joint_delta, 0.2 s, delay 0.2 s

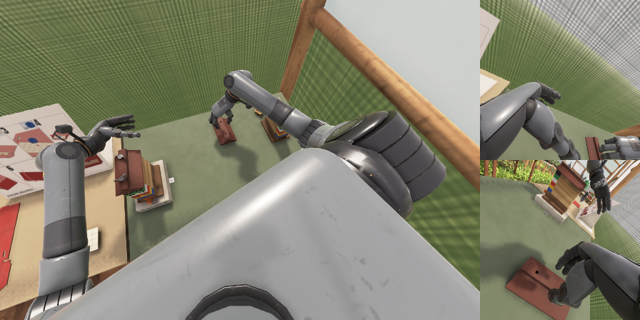R joints 17 35 -15 89 70 -77 -62, 544 -238 67, 1 0 -100, 22 97 0, 40, tips 17 18 124, 26 75 125, 6 75 125, -13 40 66. L joints 17 28 -15 99 67 -53 50, 616 88 211, -9 -91 -39, -97 -2 25, 96, tips 17 13 122, 29 -106 123, 6 -107 125, -18 -107 121. Torso joints 760. Base. Camera 100 -34 692, 35 -24 -91, -57 -83 0

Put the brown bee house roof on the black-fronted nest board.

R506488491463499515478493t500505500i500497500m500496500r500500500 B500500500
